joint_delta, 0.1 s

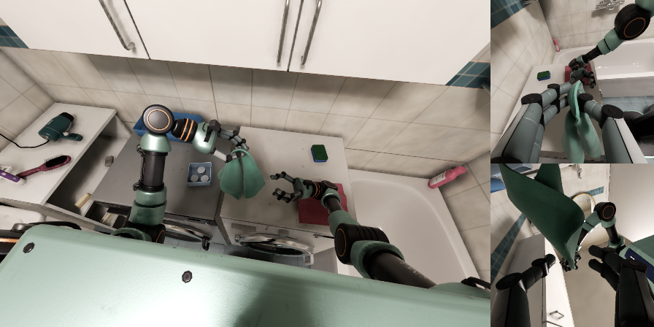R joints 24 4 31 103 -113 159, 429 -60 1034, -18 92 34, -95 -24 17, 50, tips 0 -34 145, 12 32 146, -12 33 147. L joints 11 9 122 69 -102 30, 441 71 1204, 11 -84 -53, -98 0 -20, 0, tips 0 6 146, 12 -9 148, -12 -8 147. Torso joints 893. Base. Head 9 57. Camera 123 11 1640, 53 8 -84, 15 -99 0

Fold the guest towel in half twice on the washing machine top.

R494496512500505505501t500500500i500500500m500500500 Lt500471481i500525486m500524487 B500500500 E499500
